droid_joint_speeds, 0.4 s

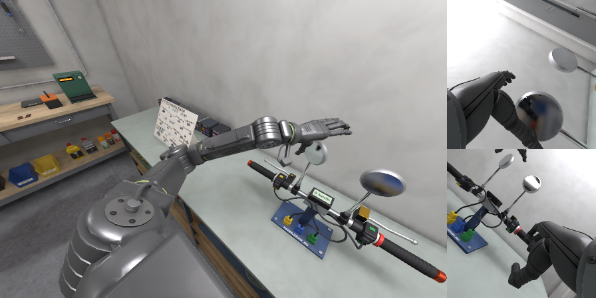R joints 5 75 -62 135 -57 -50 110, 390 -211 159, 62 16 -77, 74 19 64, 31, tips 12 9 91, 13 69 91, 5 36 62, -8 34 55, -18 32 50. L joints 52 44 -43 117 40 -42 13, 585 87 406, 66 -27 -70, -44 61 -66, 81, tips 12 31 89, 18 -110 90, 3 -110 91, -11 -111 88, -26 -104 71. Torso joints 871. Base. Head 43 40. Camera 115 58 691, 56 53 -64, 69 -73 0

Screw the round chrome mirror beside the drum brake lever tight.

[0.00, 0.00, 0.00, 0.00, 0.00, 0.00, 0.00, 0.61, 0.000, 0.000, 0.000, 0.000, 0.000, 0.000, 0.000, 0.000, 0.000, 0.000, 0.000, 0.000, 0.000, 0.000, 0.000, 0.05, -0.20, 0.11, -0.07, -0.05, -0.42, 0.46, 0.00, 0.000, 0.000, 0.000, 0.000, 0.000, 0.000, 0.000, 0.000, 0.000, 0.000, 0.000, 0.000, 0.000, 0.000, 0.000, 0.000, 0.000, 0.000, 0.000, 0.00, 0.00]
